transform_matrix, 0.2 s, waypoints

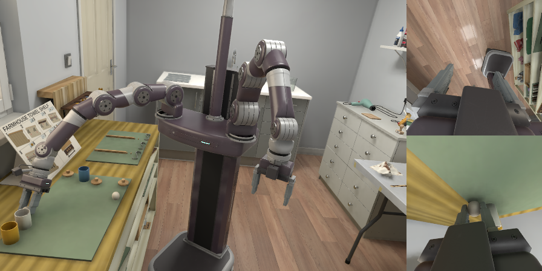R 671 -363 35, 52 13 -85, -24 97 0, 29. L 338 415 250, 0 0 -100, 0 -100 0, 94. Base. Camera 1152 579 739, -83 -43 -37, -50 86 10
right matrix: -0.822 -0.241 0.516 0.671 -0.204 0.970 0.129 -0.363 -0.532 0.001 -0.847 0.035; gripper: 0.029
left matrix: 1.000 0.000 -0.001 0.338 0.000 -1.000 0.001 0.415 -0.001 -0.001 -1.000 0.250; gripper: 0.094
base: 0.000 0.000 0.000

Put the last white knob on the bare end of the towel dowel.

right matrix: -0.795 -0.424 0.434 0.661 -0.438 0.896 0.071 -0.361 -0.419 -0.133 -0.898 0.071; gripper: 0.000
left matrix: 1.000 0.000 0.000 0.338 0.000 -1.000 0.001 0.415 0.000 -0.001 -1.000 0.250
